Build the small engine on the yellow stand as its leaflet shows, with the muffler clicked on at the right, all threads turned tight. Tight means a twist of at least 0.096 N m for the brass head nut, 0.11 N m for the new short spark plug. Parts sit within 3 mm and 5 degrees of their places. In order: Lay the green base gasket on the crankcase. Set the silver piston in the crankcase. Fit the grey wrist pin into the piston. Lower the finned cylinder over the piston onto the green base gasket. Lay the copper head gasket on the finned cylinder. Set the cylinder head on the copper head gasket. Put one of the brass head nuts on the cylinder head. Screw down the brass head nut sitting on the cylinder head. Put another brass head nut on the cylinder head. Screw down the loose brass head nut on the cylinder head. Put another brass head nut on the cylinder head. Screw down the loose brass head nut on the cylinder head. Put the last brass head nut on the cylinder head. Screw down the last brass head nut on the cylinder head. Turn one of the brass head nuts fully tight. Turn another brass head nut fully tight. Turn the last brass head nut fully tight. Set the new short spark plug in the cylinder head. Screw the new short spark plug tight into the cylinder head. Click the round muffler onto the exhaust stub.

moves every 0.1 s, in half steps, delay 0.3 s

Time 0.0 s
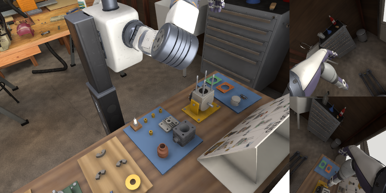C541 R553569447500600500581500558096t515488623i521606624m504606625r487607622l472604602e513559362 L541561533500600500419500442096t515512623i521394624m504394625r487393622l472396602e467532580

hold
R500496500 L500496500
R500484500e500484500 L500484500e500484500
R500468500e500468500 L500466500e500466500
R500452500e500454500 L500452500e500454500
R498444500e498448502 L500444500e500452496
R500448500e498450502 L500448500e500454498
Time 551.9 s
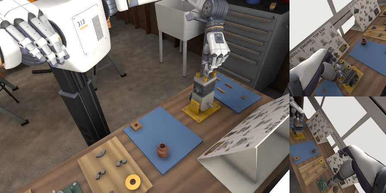C541 R440543342500600500591500458096t515488623i521606624m504606625r487607622l472604602e346533334 L551609406479598500496499600008t516469623i516438625m507455564r490458557l478459552e533559504

L498500496500610500500t499492498i501509498r500499499
L496500496502600500500t499490497i501510497
L496500496502562500500t499489497i502511496
Lt500488496i502511496
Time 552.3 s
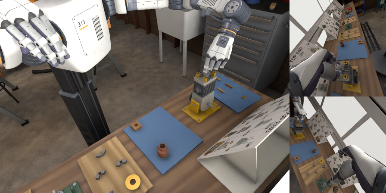C541 R440543342500600500591500458096t515488623i521606624m504606625r487607622l472604602e346533334 L551609405485598514572501569006t516469623i515439625m507456563r490458557l478459552e532563479

Lt499486496
Li501509497r499500499
Lt500491498i501507498r500500499
L500498498500496498500t500498499i500503499r501500500
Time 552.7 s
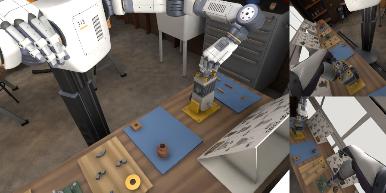C541 R440543342500600500591500458096t515488623i521606624m504606625r487607622l472604602e346533334 L550609405489598518588501547006t516469624i516440625m507456563r490457557l478459551e530563467

L502498500500484498500t500502500i500499500r500500501
L504496502500448498500t500503500i500497500e522494573
L504494504500412500500
L504492506500394500500
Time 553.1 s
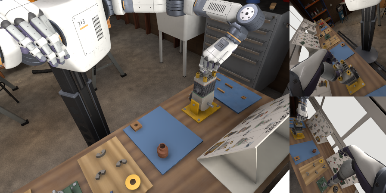C541 R440543341500600500591500458096t515488623i521606624m504606625r487607622l472604602e346533334 L550609405489598518586500551008t516471624i516439625m507456563r491457556l478459551e530563469

L502494508500390500500i500498500m500500502r500501502l500501501e508484634
L502496506498390500500e499472624
L500498504498396500500m500500502l500500502
L498498502498408500500i500499500m500501503r500500502l500500502e488446570
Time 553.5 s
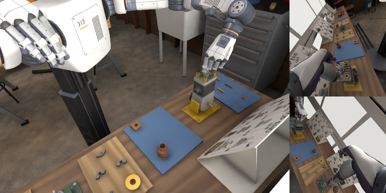C541 R440543342500600500591500458096t515488623i521606624m504606625r487607622l472604602e346534334 L551608405481598509535499594012t515472624i516436625m507456564r490457557l478459552e534561494

L498500502498420500500t500501500m500501505r500502503l501501504
L498500502498426500500i500498501m500500505r500502504l501501504
L498500502500428500500m500500505r500502503l501501504e486432508
L498500502500430500500i499499500m500500504r500500502e490448494
